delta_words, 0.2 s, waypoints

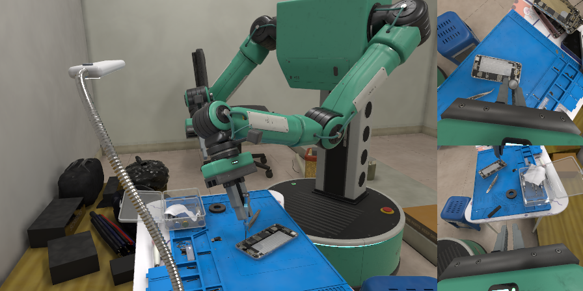R -40 309 962, 16 72 -67, -97 0 -23, 11. L 43 337 640, 29 89 -35, -75 -1 -66, 9. Camera 410, -1 28 96, 100 3 0

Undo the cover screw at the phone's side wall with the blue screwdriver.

R right 0 L down 2 ccw 12 close 8
